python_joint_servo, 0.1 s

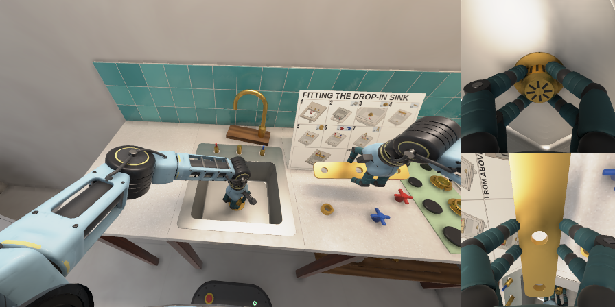R joints 64 83 -65 122 -113 79 40, 469 -366 1020, 37 -13 -92, -93 -3 -37, 44, tips 18 -28 130, 19 32 131, -19 32 131, -19 -29 131. L joints 71 7 -111 69 -101 63 -156, 459 5 772, 0 0 -100, -72 70 0, 20, tips 23 16 130, 19 -20 131, -19 -13 129, -19 18 130. Torso joints 747. Base. Head 4 49. Camera 134 4 1445, 66 5 -75, 8 -100 0
right.servo_j([1.117, 1.450, -1.132, 2.137, -1.967, 1.374, 0.698])
right.gripper.move(0.044)
right.move_thumb(0.018, -0.028, 0.130)
right.move_index(0.019, 0.032, 0.131)
right.move_middle(-0.019, 0.032, 0.131)
right.move_ring(-0.019, -0.029, 0.131)
left.servo_j([1.246, 0.118, -1.930, 1.197, -1.759, 1.094, -2.727])
left.gripper.move(0.020)
left.move_thumb(0.023, 0.016, 0.130)
left.move_index(0.019, -0.020, 0.131)
left.move_middle(-0.019, -0.013, 0.129)
left.move_ring(-0.019, 0.018, 0.130)
torso.move(0.747)
base.move(0.000, 0.000, 0.000)
head.move(0.076, 0.849)

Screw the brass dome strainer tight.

right.servo_j([1.258, 1.326, -1.157, 2.057, -1.869, 1.509, 0.803])
right.gripper.move(0.029)
right.move_thumb(0.018, -0.013, 0.126)
right.move_index(0.019, 0.004, 0.122)
right.move_middle(-0.019, 0.009, 0.125)
right.move_ring(-0.019, -0.010, 0.125)
left.servo_j([1.254, 0.121, -1.931, 1.215, -1.758, 1.100, -2.740])
left.gripper.move(0.040)
left.move_thumb(0.018, 0.030, 0.131)
left.move_index(0.019, -0.030, 0.131)
left.move_middle(-0.019, -0.030, 0.130)
left.move_ring(-0.019, 0.030, 0.131)
